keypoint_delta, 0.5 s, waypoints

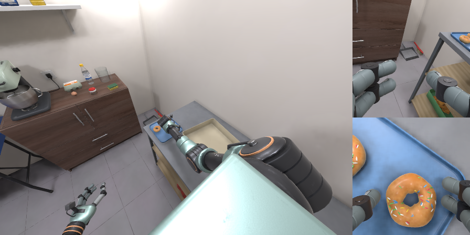R -24 740 608, 20 85 49, 97 -10 -22, 70, tips 0 -44 146, 12 43 147, -12 43 147. L -378 643 158, -9 35 93, 96 -21 17, 34, tips 0 26 146, 12 -25 147, -12 -25 146. Base. Head -38 45. Camera 770, 0 71 70, 100 0 0

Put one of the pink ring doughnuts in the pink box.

R500507499516497497482501505t500512500i500488500m500488500 L500500500496501499504499500t500500500i500500500m500500500 B500500500 E501500
